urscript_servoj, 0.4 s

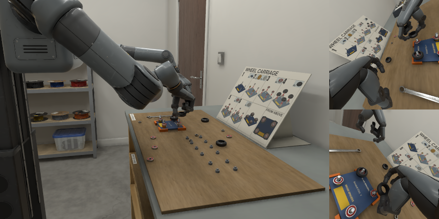R joints 45 14 -71 90 16 -67 57, 515 152 970, 0 0 -100, 88 48 0, 19, tips 16 22 107, 26 70 108, 6 44 64, -13 42 57. L joints 19 69 -26 93 92 -53 -37, 570 376 998, 0 0 -100, -69 72 0, 27, tips 17 -16 107, 27 -76 109, 6 -44 75, -13 -41 66. Torso joints 809. Base. Camera 243 -835 1243, 19 95 -23, 98 -19 0
servoj([0.7881, 0.2365, -1.2373, 1.5745, 0.2782, -1.1632, 0.9974]) # right
rq_move(205) # right
set_thumb([0.016, 0.022, 0.107]) # right
set_index([0.026, 0.070, 0.108]) # right
set_middle([0.006, 0.044, 0.064]) # right
set_ring([-0.013, 0.042, 0.057]) # right
servoj([0.3321, 1.2084, -0.4564, 1.6279, 1.6049, -0.9228, -0.6374]) # left
rq_move(183) # left
set_thumb([0.017, -0.016, 0.107]) # left
set_index([0.027, -0.076, 0.109]) # left
set_middle([0.006, -0.044, 0.075]) # left
set_ring([-0.013, -0.041, 0.066]) # left
set_torso([0.809])
set_base([0.000, 0.000, 0.0000])

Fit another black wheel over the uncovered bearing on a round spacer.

servoj([0.7522, 0.2111, -1.2740, 1.5260, 0.2263, -1.1198, 1.0248]) # right
rq_move(246) # right
set_thumb([0.018, 0.030, 0.105]) # right
set_index([0.026, 0.061, 0.105]) # right
set_ring([-0.013, 0.041, 0.057]) # right
rq_move(184) # left
set_index([0.026, -0.076, 0.109]) # left
set_base([0.000, 0.000, 0.0005])
